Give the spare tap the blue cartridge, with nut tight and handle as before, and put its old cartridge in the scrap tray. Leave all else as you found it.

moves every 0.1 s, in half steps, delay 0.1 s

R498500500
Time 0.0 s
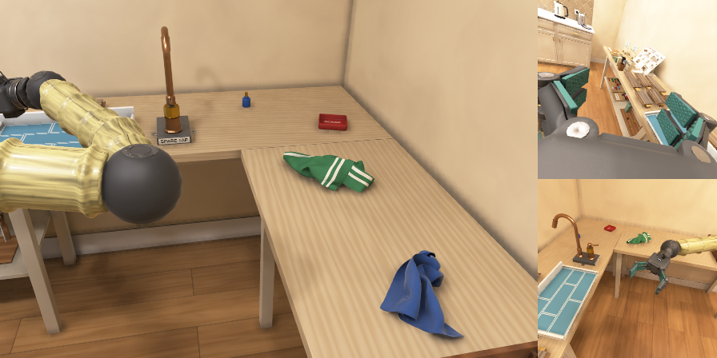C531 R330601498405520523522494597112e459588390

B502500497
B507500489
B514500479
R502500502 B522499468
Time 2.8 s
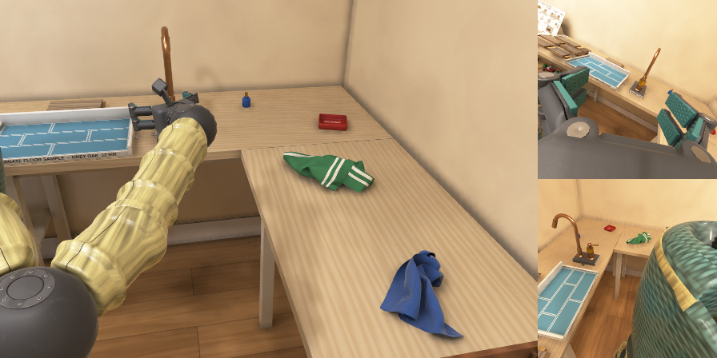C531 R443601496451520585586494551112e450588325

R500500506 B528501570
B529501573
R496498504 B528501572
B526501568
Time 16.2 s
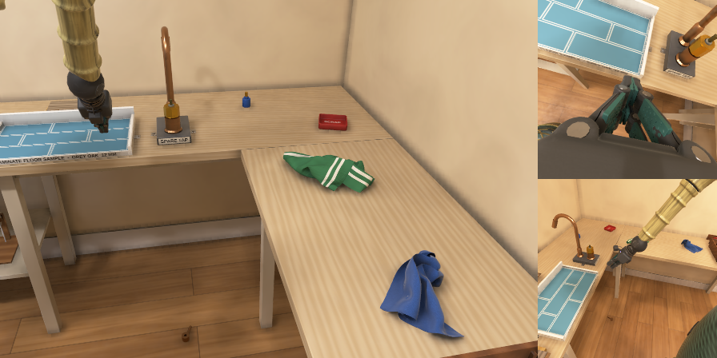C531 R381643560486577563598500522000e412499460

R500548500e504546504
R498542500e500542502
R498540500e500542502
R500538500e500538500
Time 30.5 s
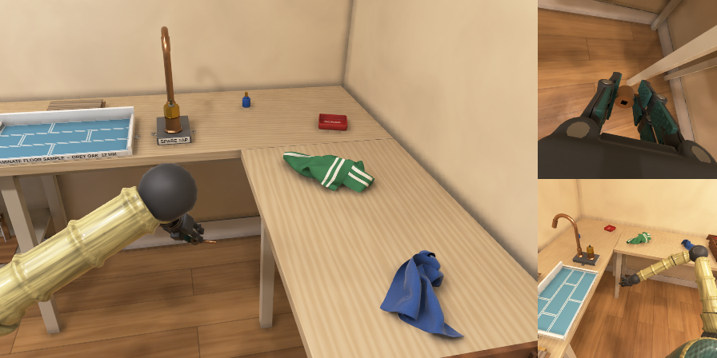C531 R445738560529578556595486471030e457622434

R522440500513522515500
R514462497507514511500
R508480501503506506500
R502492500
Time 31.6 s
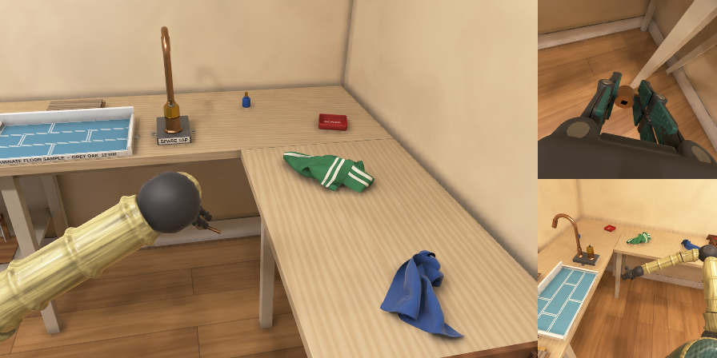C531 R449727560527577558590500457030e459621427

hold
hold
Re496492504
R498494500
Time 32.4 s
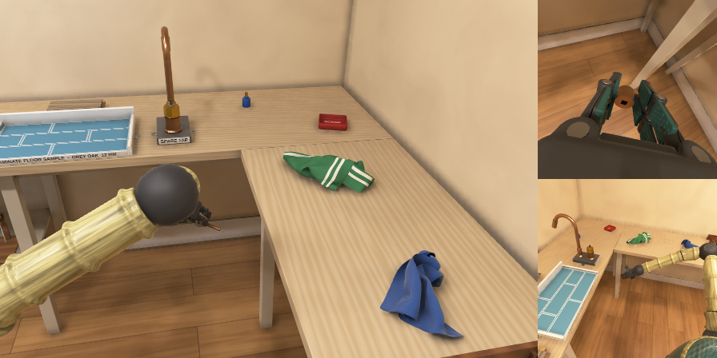C531 R449723560527577558590500457030e458617427

R500454500e500458498
R500448500e498452498
R498450500e498454498
R498456500e500458500
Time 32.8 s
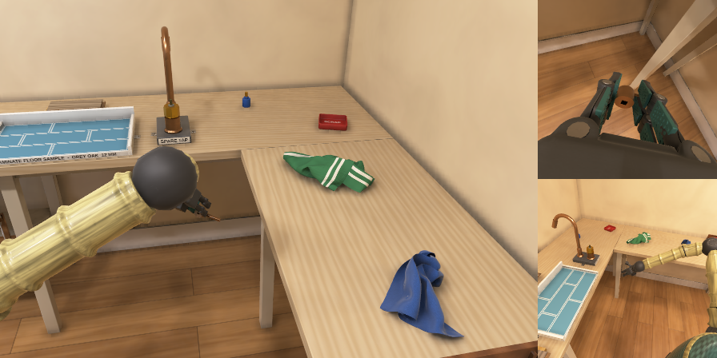C531 R449713560527577558590500457030e458608427

R500458500e500458500
R500456500e500458500
R498456500e500458500
R498456500e500456500
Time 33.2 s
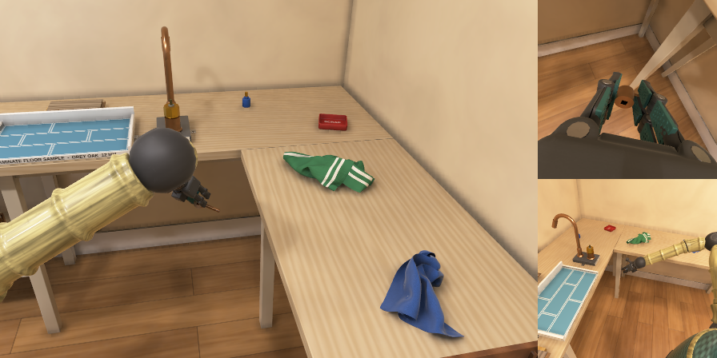C531 R449702560527577558590500457030e458596427

R500456500e500458500
R500458500e500458500
R500456500e500458500
R498458500e500458500
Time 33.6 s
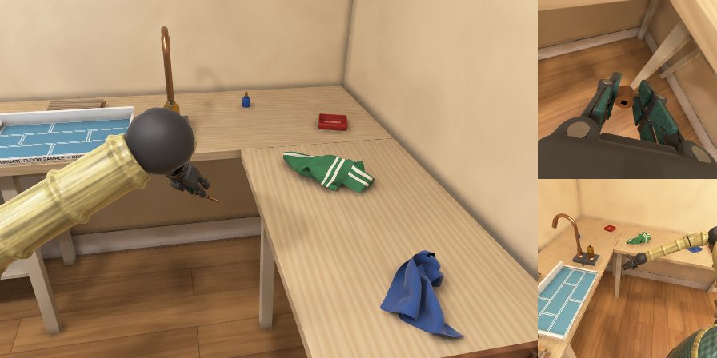C531 R449693560527577558590500457030e458587427

R498456500e500458500
R498458500e500460500
R500460500e500462500
R500462500e500462500
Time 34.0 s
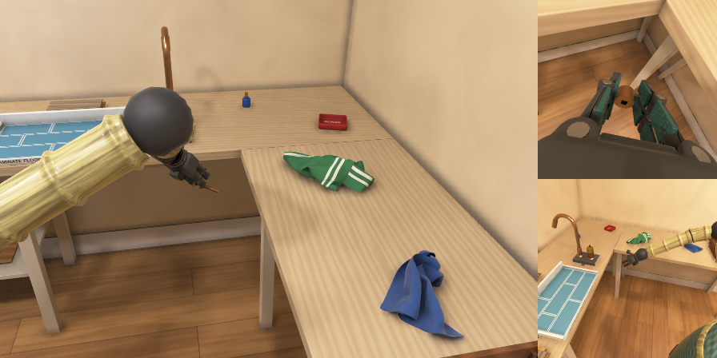C531 R449684560527577558590500457030e458578427

R500458500e500460500
R498458500e500460500
R498458500e500460500
R498458500e500460500
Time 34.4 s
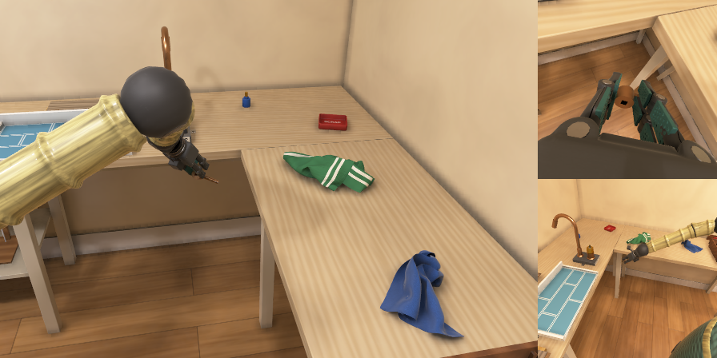C531 R449676560527577558590500457030e458571427

R500458500e500458500
R498460500e500458502
R498458500e500458502
R498456500e500458500
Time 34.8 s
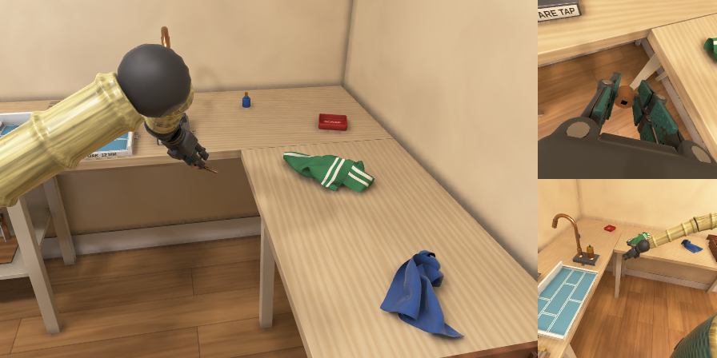C531 R449666560527577558590500457030e458560427

R500454500e500458500
R500456500e500458500
R498458500e500458500
R498462500e500460502
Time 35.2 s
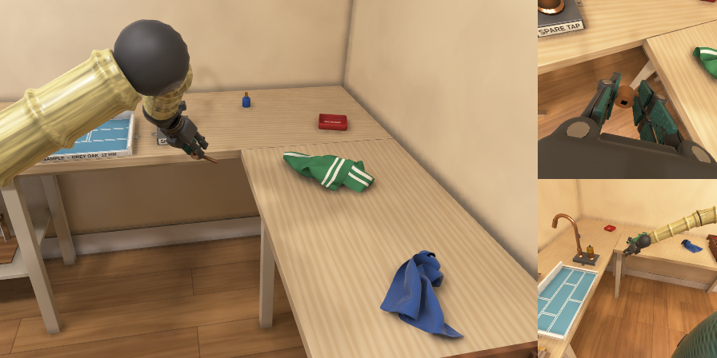C531 R449657560527577558590500457030e458550427

R498470500e502466504
R500476500e502474504
R500486500e502486502
R500494500
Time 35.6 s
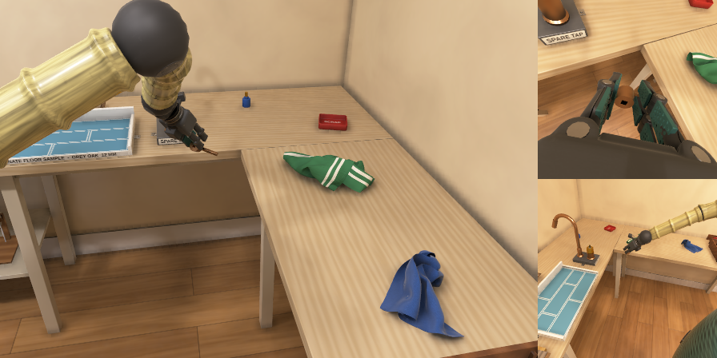C531 R449652560527577558590500457030e458545427

hold
hold
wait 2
B506500501
B516500502
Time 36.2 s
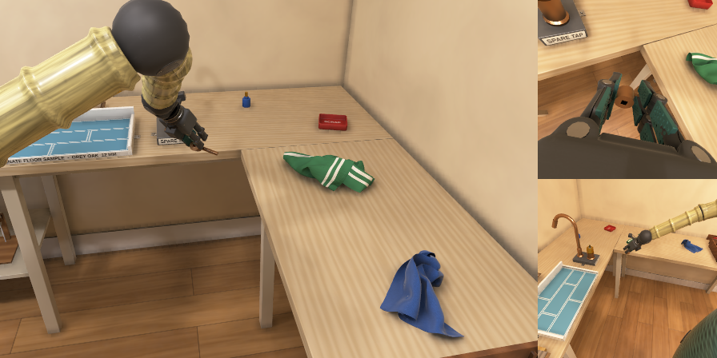C531 R449652560527577558590500457030e459545427

B527500503
B537500504
B546500505
B552500506
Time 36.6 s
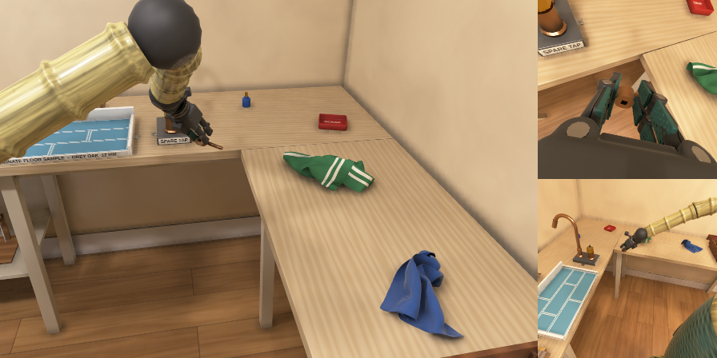C531 R453652571527576558591500458030e463545438

B559500507
B562501508
B563501508
B563500506
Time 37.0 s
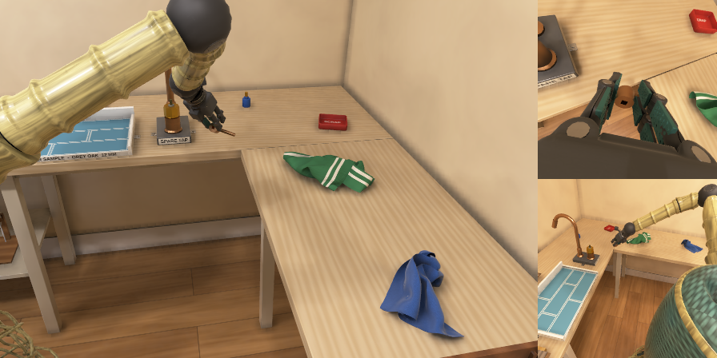C531 R460652597526577559592500460030e474545464

B562500505
B556500507
B551500507
B543500505
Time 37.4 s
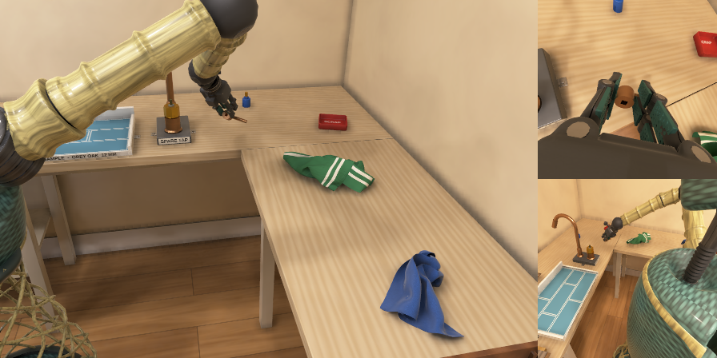C531 R469652626524577559592500461030e486545497

B534500504
B523500503
B512500502
hold
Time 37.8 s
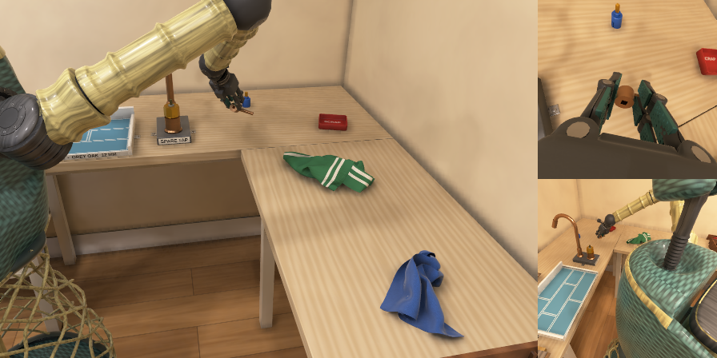C531 R473652639524577559593500462030e490545507

hold
hold
hold
hold
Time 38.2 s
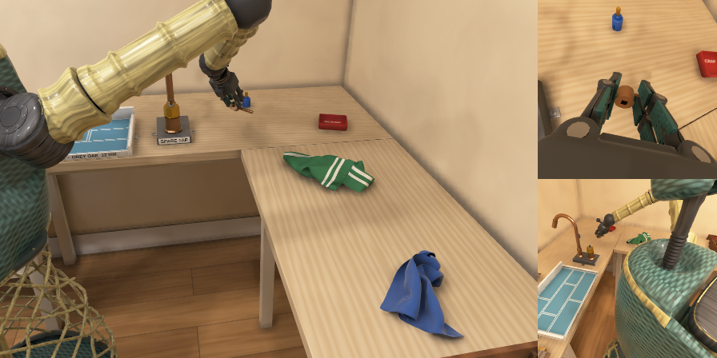C531 R472652640524577560593500463030e490545508

hold
hold
hold
hold
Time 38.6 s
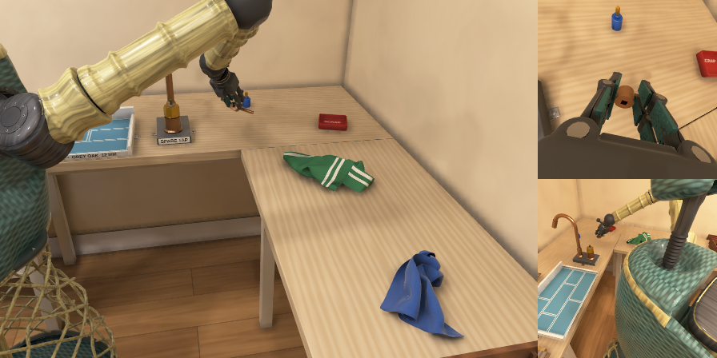C531 R473652640524577560593500463030e490545508

R502508500508498497500
R506518500517496493500
R510530499525496492500
R512534499531496491500
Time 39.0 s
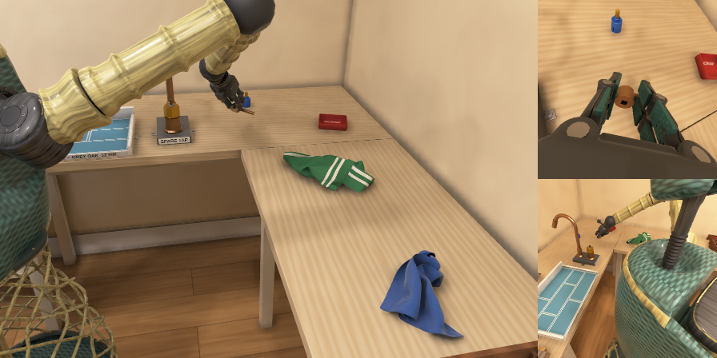C531 R473654640525572564593500464030e493549506

R514540499535494487500
R514540499537494487500
R512536499535494489500
R510534499529496488500
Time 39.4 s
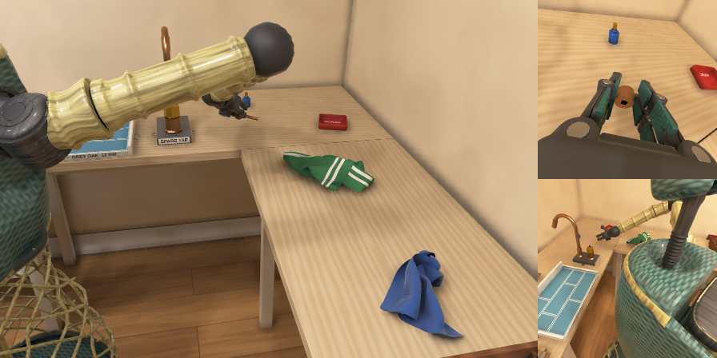C531 R477663640528550582595501467030e506577497

R504540498519496492500
R500546498512498495500
R500538498
R500528498
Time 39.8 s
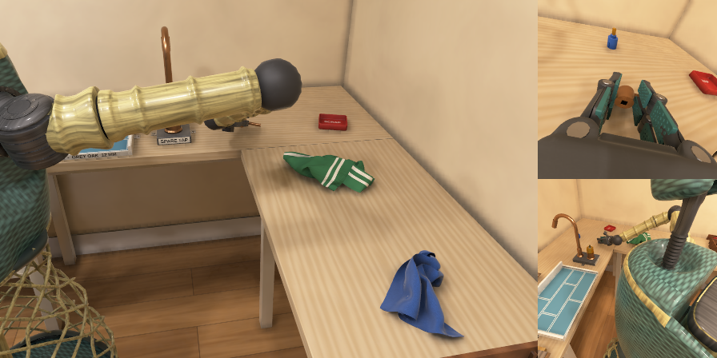C531 R478672640528538588595500469030e508590496

R500518500
R498516500
hold
hold
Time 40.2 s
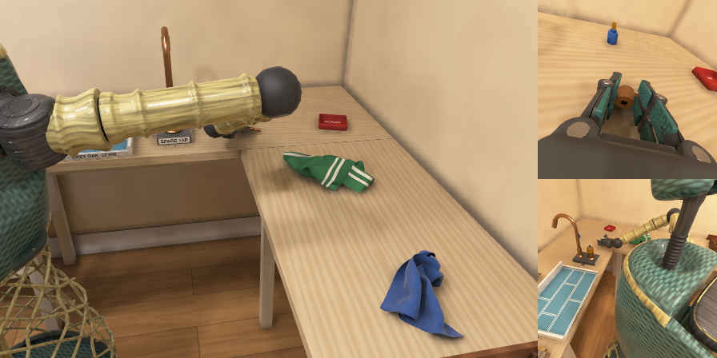C531 R478675640529536589595500469031e508592497

R500508500498500502529
hold
R500508500498500500500
R498500500
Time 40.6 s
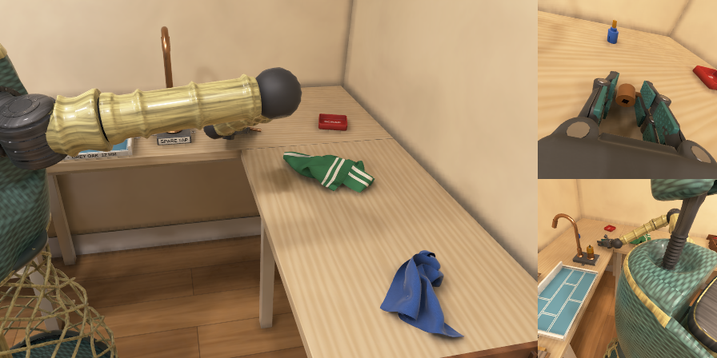C531 R478676640528537588595500469059e508592497

hold
hold
hold
R495484488
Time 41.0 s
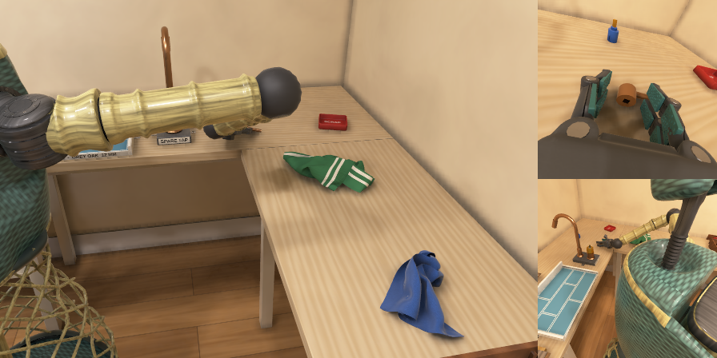C531 R478676640529537588595500469060e508592497

R488466473
R481450464494496496500
R473446464487492489503
R468450477476488480500
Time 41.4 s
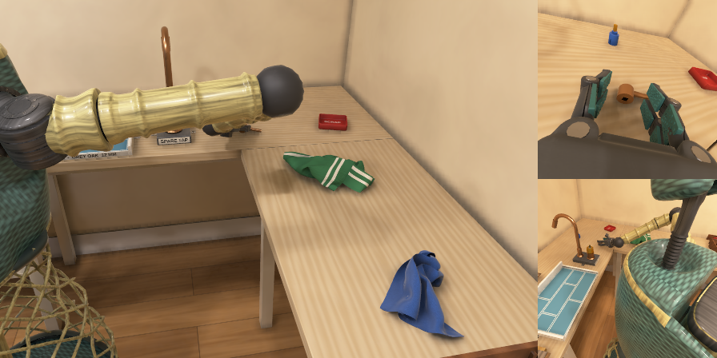C531 R476670635528539588595498470060e509588492

R463458491466482473504
R456458500457474466500e461386539
R452458502451468462500e454388542
R452460502451464466500e438374551
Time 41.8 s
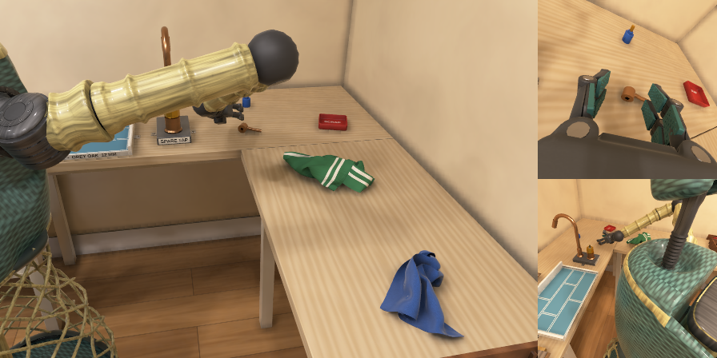C531 R468661631525553581596474487064e504568495

R456462502454464470500e423366556
R458464502458466472504e409364557
R462466503462466477500
R464468503464466479500
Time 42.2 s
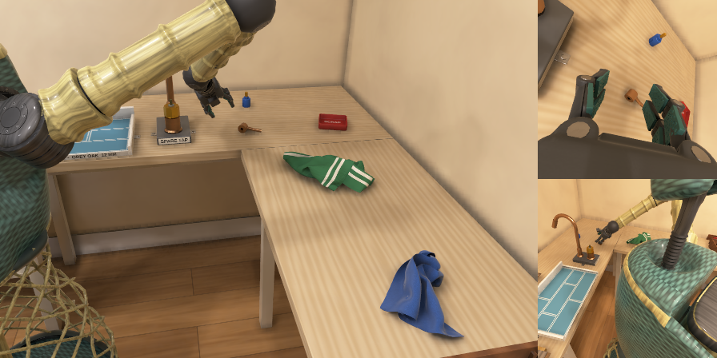C531 R459653631521572566585454523068e489542505

R466470503467468483500
R466472501471468486500e392410545
R468472501473470488500e427446528
R464478499471470490503e489496507
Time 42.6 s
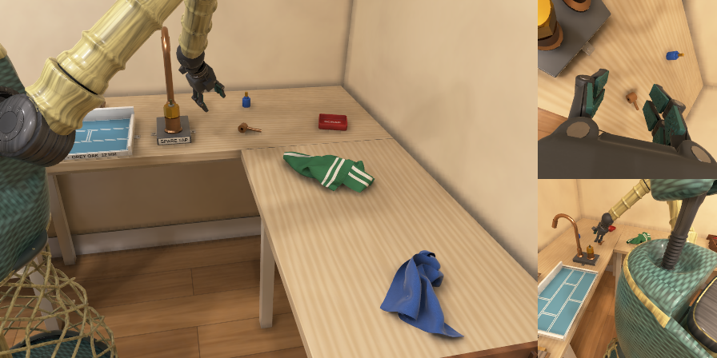C531 R450646631516585551567453558068e462515517

R452480498467464491500e547544496
R440480495460458495500e552554504
R425482490458456499500e526542524
R407486486458456502500
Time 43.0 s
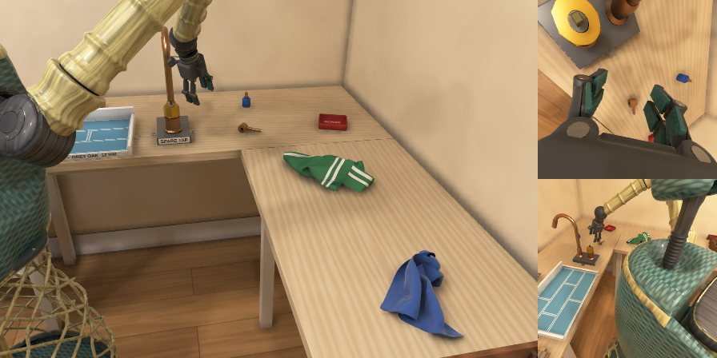C531 R439641631510595531544468584071e469523519

R405492484459462505500
R419500485465472507500
R441504487475482506500
R461502491486490505500
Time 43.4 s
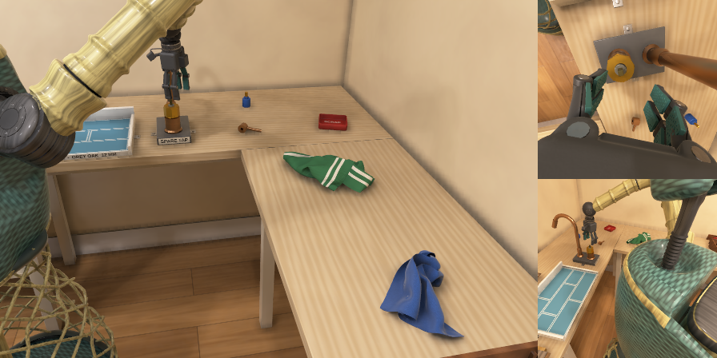C531 R421640627502600506521494597071e466528529

R476500494492494503500
hold
hold
hold
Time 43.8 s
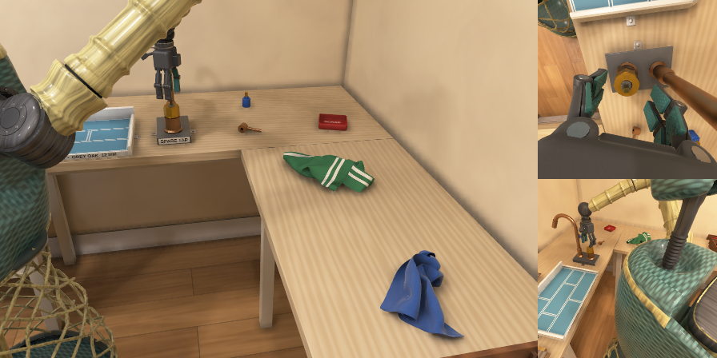C531 R417640626500600500518500598071e466529530

R498500500
hold
hold
R496498498506508500500
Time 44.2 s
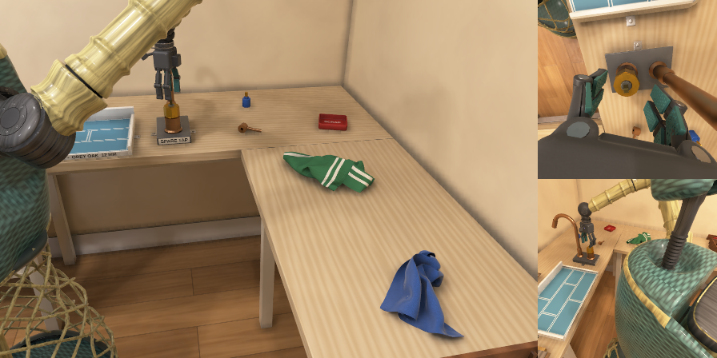C531 R417640626500600500518500598071e466529530

R492498495516520501500
R491494491524530502500e489460467
R489492489530536502500e481448460
R485492489536540505500e472440455
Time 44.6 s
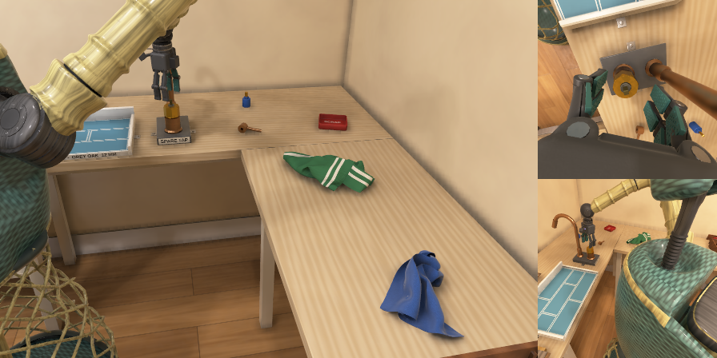C531 R415640625500599514534487593071e464522524

R485494487539544509500
R487492489535538511500
R489492491529532510500
R491496493525528510500
